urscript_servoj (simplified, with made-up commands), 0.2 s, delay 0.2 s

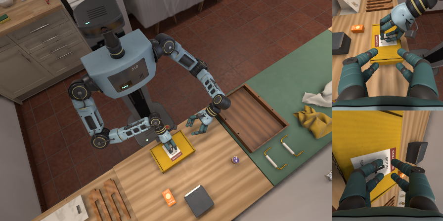R joints 38 19 -75 107 1 -87 76, 473 -3 106, 67 0 -75, 75 0 67, 15, tips 18 -17 132, 19 15 131, -19 15 131, -19 -17 132. L joints 22 36 -15 100 88 -90 22, 465 146 200, 0 -76 -65, -99 7 -8, 40, tips 18 28 132, 19 -28 131, -19 -28 131, -19 28 131. Torso joints 750. Base. Camera 671 -71 1104, -39 16 -91, 54 84 -8
right: servoj([0.6674, 0.3293, -1.3151, 1.8657, 0.0191, -1.5267, 1.3310])
right: rq_move(220)
right: set_thumb([0.018, -0.017, 0.132])
right: set_index([0.019, 0.015, 0.131])
right: set_middle([-0.019, 0.015, 0.131])
right: set_ring([-0.019, -0.017, 0.132])
left: servoj([0.3791, 0.6250, -0.2547, 1.7461, 1.5286, -1.5638, 0.3759])
left: rq_move(164)
left: set_thumb([0.018, 0.028, 0.132])
left: set_index([0.019, -0.028, 0.131])
left: set_middle([-0.019, -0.028, 0.131])
left: set_ring([-0.019, 0.028, 0.131])
set_torso([0.750])
set_base([0.000, 0.000, 0.0000])

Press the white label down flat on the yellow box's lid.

right: servoj([0.6131, 0.3449, -1.3545, 1.9186, -0.0444, -1.5548, 1.3704])
right: rq_move(223)
right: set_thumb([0.018, -0.016, 0.131])
right: set_index([0.019, 0.015, 0.132])
right: set_ring([-0.019, -0.016, 0.131])
left: servoj([0.3798, 0.6245, -0.2553, 1.7442, 1.5283, -1.5638, 0.3751])
set_base([0.000, 0.000, 0.0001])
